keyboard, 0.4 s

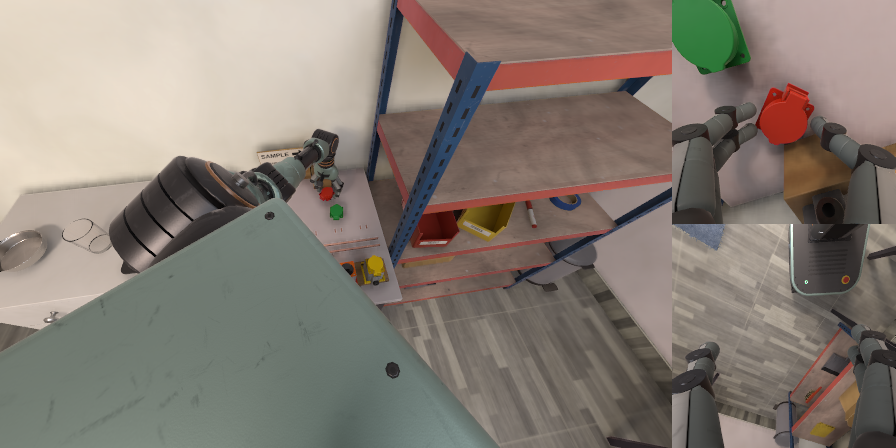R 262 696 -188, 1 100 0, -63 0 78, 126, tips 0 -75 146, 12 74 147, -12 74 147. L -35 752 637, 0 100 0, -94 0 33, 53, tips 0 36 145, 12 -35 147, -12 -35 147. Base. Head 51 57. Camera 795, 0 84 54, 100 0 0

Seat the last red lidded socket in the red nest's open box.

L> f3 s1
